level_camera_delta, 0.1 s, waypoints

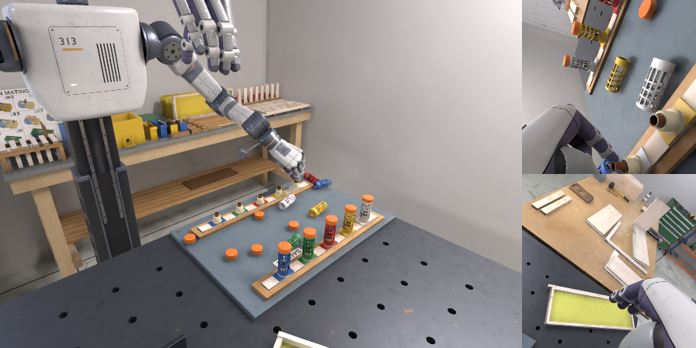R -77 41 467, 0 100 0, 65 0 -76, 96, tips 15 -12 123, 21 106 124, 4 106 125, -13 107 122, -28 104 102. L 122 454 930, 40 86 32, -65 2 76, 1, tips 15 -34 124, 16 -55 126, 7 -45 63, -10 -43 56, -22 -42 51. Base. Camera 1378, 0 43 90, 100 -1 0

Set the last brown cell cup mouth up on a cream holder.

R500500500t500500500 L500505500500500500499t502487496i502513495m500500500r500500500l501501500 B500499500
